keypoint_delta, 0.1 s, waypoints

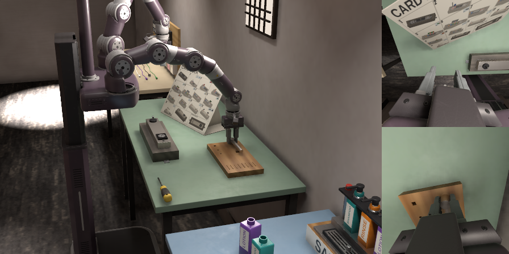R 192 896 2042, 1 100 0, 97 -1 25, 24. L -151 625 2464, 0 100 0, 3 0 -100, 46. Base. Camera 938, 0 38 93, 100 0 0

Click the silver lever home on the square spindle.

R500484501523499505477500494 L499500500501499499501500499 B500500500
